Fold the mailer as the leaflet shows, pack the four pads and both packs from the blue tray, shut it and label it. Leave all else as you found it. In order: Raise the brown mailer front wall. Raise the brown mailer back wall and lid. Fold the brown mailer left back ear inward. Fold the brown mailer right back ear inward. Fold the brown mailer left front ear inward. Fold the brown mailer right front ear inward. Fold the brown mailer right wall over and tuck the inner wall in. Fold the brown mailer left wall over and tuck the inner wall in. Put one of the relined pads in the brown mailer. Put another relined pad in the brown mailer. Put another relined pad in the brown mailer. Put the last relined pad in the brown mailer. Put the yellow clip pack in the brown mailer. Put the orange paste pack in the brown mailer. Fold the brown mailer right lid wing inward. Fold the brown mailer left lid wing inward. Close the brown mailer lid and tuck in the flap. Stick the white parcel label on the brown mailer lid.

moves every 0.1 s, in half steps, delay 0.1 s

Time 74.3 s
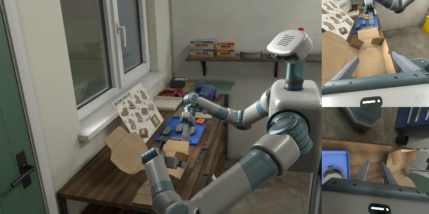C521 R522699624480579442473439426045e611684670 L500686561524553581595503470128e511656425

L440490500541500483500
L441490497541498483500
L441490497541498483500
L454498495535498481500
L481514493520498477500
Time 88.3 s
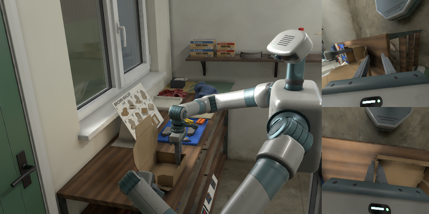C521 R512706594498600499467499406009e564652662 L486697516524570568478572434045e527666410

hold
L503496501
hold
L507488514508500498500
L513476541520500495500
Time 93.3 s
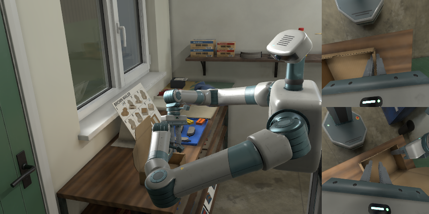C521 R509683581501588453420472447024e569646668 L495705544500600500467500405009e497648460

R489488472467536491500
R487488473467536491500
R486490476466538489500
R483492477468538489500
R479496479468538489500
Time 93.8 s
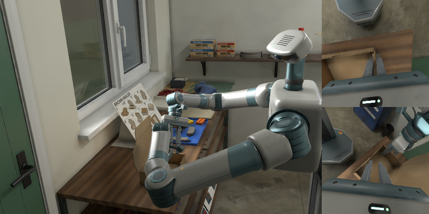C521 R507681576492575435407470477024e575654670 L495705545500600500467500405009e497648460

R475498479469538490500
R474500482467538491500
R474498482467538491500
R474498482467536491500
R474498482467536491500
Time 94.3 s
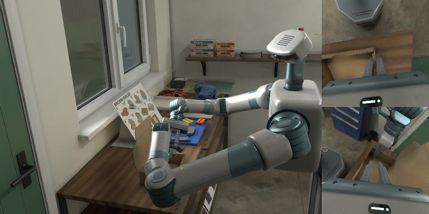C521 R501681572478561424403475509024e583662671 L495705545500600500467500405009e497648460

R472498482469536490500
R473500484469538490500
R473500484468538489500
R473500484466538489500
R473498484467538491500
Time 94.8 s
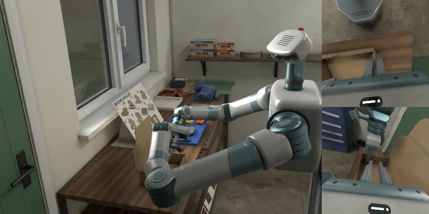C521 R495681569461545420408488538024e589670670 L495705545500600500467500405009e497648460

R470500479467538491500
R461502459472534491500
R451506430477528493500
R443508403485518496500
R443512390e434564394
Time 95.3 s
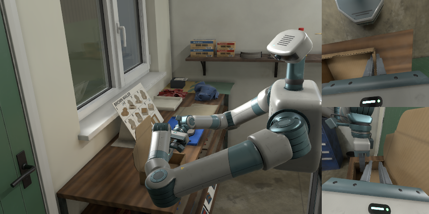C521 R487682562445532423419503559024e591680664 L495705545500600500467500405009e497648460

R460508415e449550411
R479504450
hold
hold
hold
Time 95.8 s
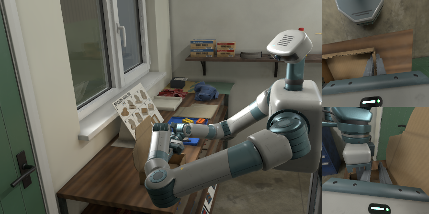C521 R481684549443531424421505561024e583689650 L495705545500600500467500405009e497648461

R502500499500500500485 L502500499500500500509
hold
hold
R502498499
R502500499
R501512502495502494500e507518486
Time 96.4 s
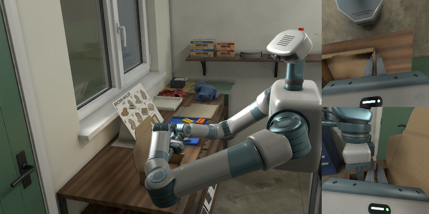C521 R481684549443531424421505561008e583689649 L495705545500600500467500405009e497648461

R501526506490504487500e516532473
R501538506490504487500e522536472
R502544504494502492500e521528479
R503546501
R502550499
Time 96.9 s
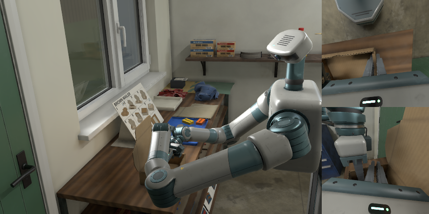C521 R480688550443529423422513562008e586694646 L495706545500600500467500405010e497648461

R502552499
hold
hold
R504550498
hold
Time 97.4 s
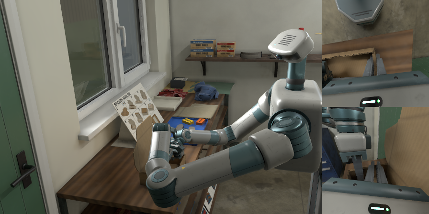C521 R480689550442524422422513562009e588696645 L495706545501600500467500405010e497648460

hold
R506506499518498496540 L500500500500500500490
R512468506522496500540
R532446529529492500540
R552430557527490501500
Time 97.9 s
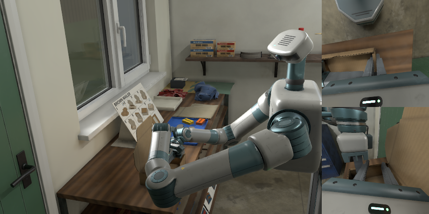C521 R481688550443529423422509561055e588695646 L495706545501600500467500406009e497648460

R578440585529490495500e518420598
R589460599527490492500e536418605 L499500498
R589476608530488488500 L481500498
R581488614533486485500 L465500497
R569496618536484483500 L449500495
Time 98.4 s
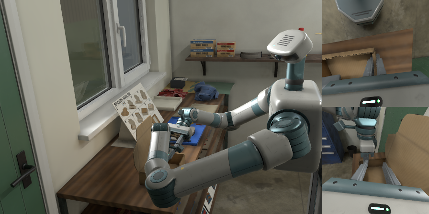C521 R495679568449546427418501557056e591681663 L494706545501600500467500406009e497648460

R559500620541484483500 L445500495
R553504621541484483500 L444500493
R551506622542484482500 L444500493
R551506622542484480500 L444500493
R549506623544484481500 L445500495
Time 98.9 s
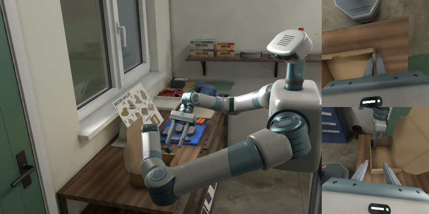C521 R507679593463570438412496548056e597664678 L482706544501600500467500406009e496647460

R549506623542484482500 L445500495
R545506623542484482500 L445500495
R542510622542484480500 L444500493
R537512620544484481500 L444500493
R531514618544486481500 L444500493
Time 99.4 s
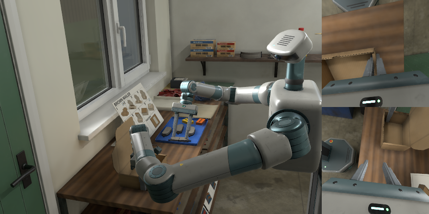C521 R516681618479588458407495536056e600650685 L471706543501600500467500406009e496645462

R527514618544486481500 L446500494
R524514617544486481500 L463500496
R524514617544484481500 L479500497
R525512614542484482500e492464506
R523510609541486483500e495454509
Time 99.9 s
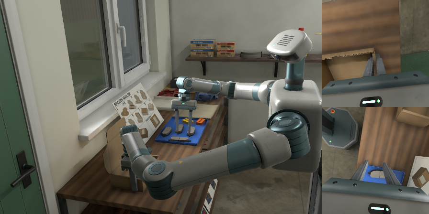C521 R522684642494599485403498525056e599643687 L462706543501600500467500406009e495644464

R518506580530490488500e497458508
hold
hold
hold
hold
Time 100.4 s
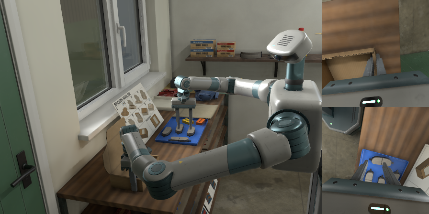C521 R525685655501600501402501519056e600636688 L462706543501600500467500406009e495644464

hold
hold
hold
R500500496
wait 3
B500499499
B500491499
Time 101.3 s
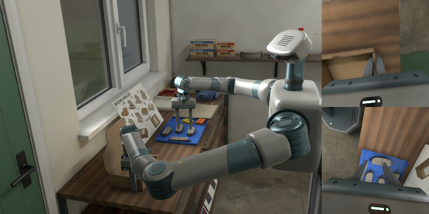C521 R524686654501600501402501519056e599636688 L462706543501600500467500406009e495644464

B499477500
B499460500
B498449500
B498443500
R504500503500500500500 B499445500
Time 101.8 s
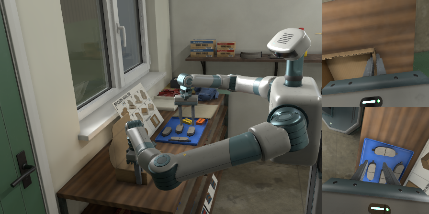C521 R530686670501600501402501520056e604636701 L468706559501600500467500406009e499644478

B499453500
B499468500
B499485500
R499492489
hold
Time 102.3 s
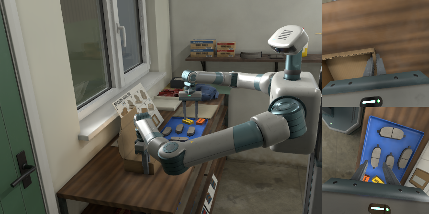C521 R536686687501600501402501520056e611636720 L474706576501600500467500406009e506644496

hold
hold
hold
hold
hold
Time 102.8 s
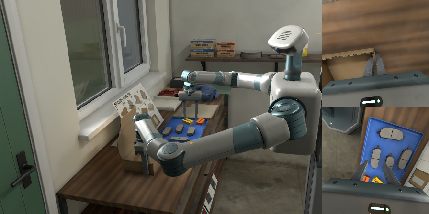C521 R536686686501600501402501520056e611636720 L473706575501600500467500406009e506644496

hold
R501526497500502500500 L501498497500500500526
R501554497499504503500 L501492497
R503580496 L501460497
R503584496499504503500 L502420499
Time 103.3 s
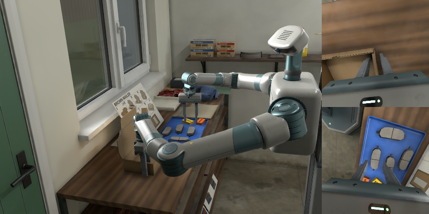C521 R536691686501600501402501521056e611637720 L473705575501600500467500406035e506644497

R503570496 L502390499
R504550498 L502384499
R502536499 L501414497
R502528499
R501518497 L503484496
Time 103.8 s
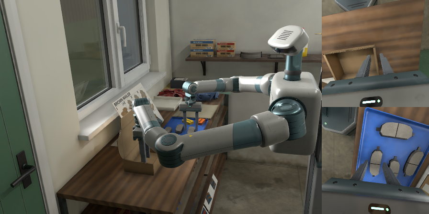C521 R536703686500600500402500522056e614643720 L473686575501600500467500406035e504635497

hold
R501502497
hold
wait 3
L500498496
R500496500
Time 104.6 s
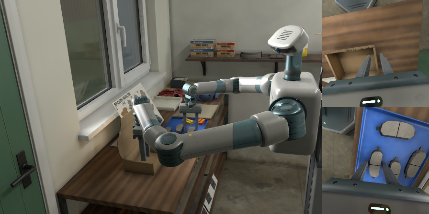C521 R536705686500600500402500522056e614645719 L473686575501600500467500406035e504634497

hold
L503498496
hold
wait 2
R501498497500500500460 L487480459e502484471
R501498497500500500460 L473460420e503456437
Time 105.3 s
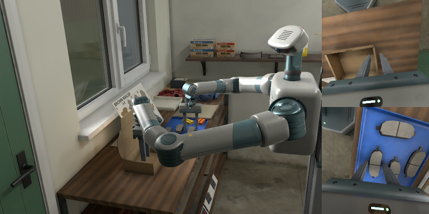C521 R536705686500600500402500522056e614644719 L473686574501600500467500406035e504634497

R503498496500500500460 L460442388503504501500e506438411
R502492495500498500490 L456438384504512503500
R496460491500490500490 L460444411508524503500
R489424485500482500490 L464452442511536504500
R477408475500468500500 L467460473512544506500
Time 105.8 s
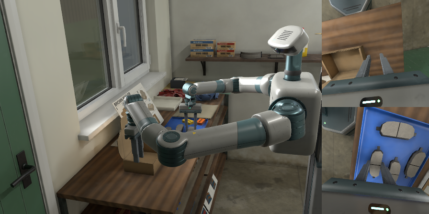C521 R536704686500600500402500521040e614644719 L466676556500600502462501407035e506625481

R470416465500460500500 L470466488512546507500
R463434460500452500500e440474482 L473468495512548507500
R459448455500450500500e436478477 L474470497514548507500
R454460449500450500500e435476475 L475470499514548507500
R448472441500450500500e429466472 L475470499515546508500
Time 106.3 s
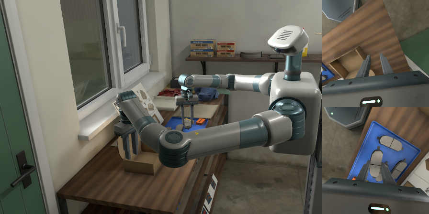C521 R530689680500600500400500493040e604638717 L460669553498599511434507425035e507622476

R442482433501450502500e424470465 L477470498515546508500
R438488430501450502500 L477470498515548508500
R434492427501450502500 L477470498514548507500
R434494427500450500500 L478468500512548507500
R434494427500450500500 L478470500512548507500
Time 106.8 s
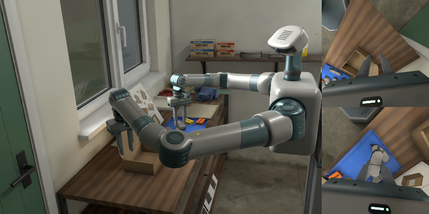C521 R517686667500600500409500459040e589634710 L454663553499598522413510452035e507621475

R434494427500450500500 L478470500513548509500
R434494427499450503500 L479470499515548508500
R434494427499448503500 L479468499515546508500
R434494427501448502500 L479468499514546507500
R434494427501448502500 L480468500514546507500
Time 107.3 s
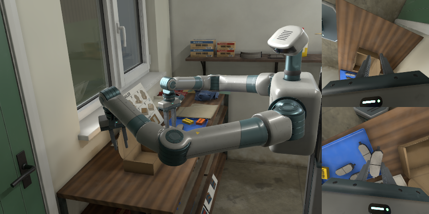C521 R503686652500600500429500429040e574633698 L449658553503595531402508485035e507620476

R434496425501450502500 L479470499512548507500
R432496422499452503500e434486421 L479470499512548507500
R430496409501458502500e430484407 L479468499513548509500
R430496394501464502500e428484395 L482470500514544507500
R434498379e429488383 L488478499510532506500
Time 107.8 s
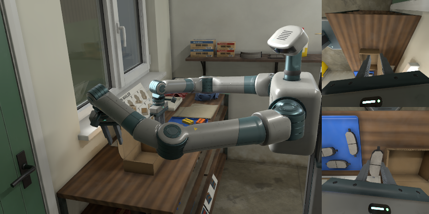C521 R489686636500600500458500409040e560631683 L444652553511592538402504519035e505617483

R437500371501488502500e431488373
R442500368
R444502367
R444502367 L505496502500500500500
R446502373
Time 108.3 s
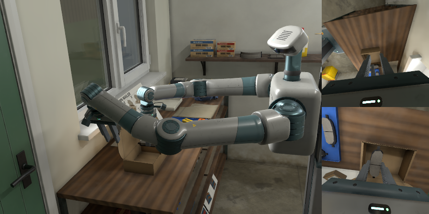C521 R476686611500600501468501405040e546628658 L442649552514591540405500533035e504615486

R463500409
R481498449
R496496486
hold
hold
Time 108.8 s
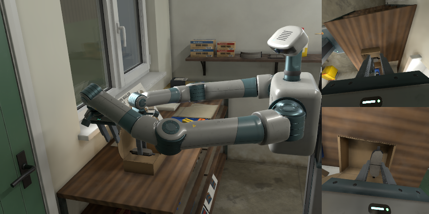C521 R468687594500600501468501405040e541627639 L442649552514590540405500533035e504615486

hold
hold
hold
L505496502
hold
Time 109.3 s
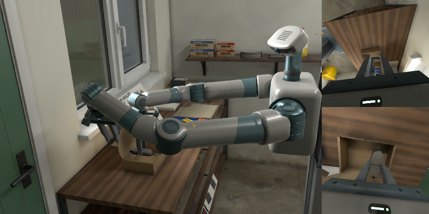C521 R468687594500600501467500405040e541627639 L442649552514590540405500532035e504615486

hold
hold
R508514503
R512536506
R511554508
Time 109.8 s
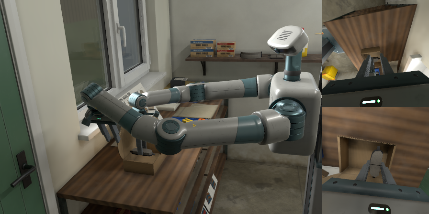C521 R468688594500600501467500405040e541627639 L443649552514590540405500533035e504615486

R507562506
R504562503e506532493
R504560500e504532489
R504550500e500524487
R504538500
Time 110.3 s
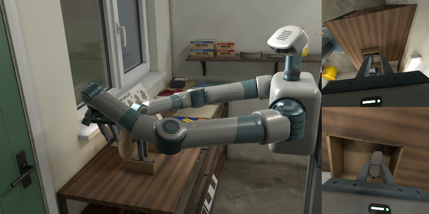C521 R469701595500600501467500405040e542634640 L443649552514590540405500533035e504615486

R504522503
hold
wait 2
R503496501
hold
R503498501500500500514
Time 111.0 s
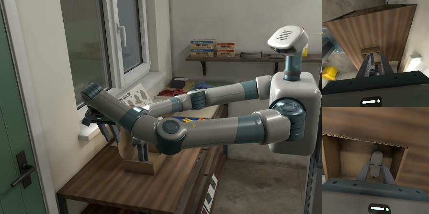C521 R469706595500600500467500405040e542637639 L443649552514590540405500532035e504615486

hold
hold
hold
R503472501
R503428501
R509392514500502500500
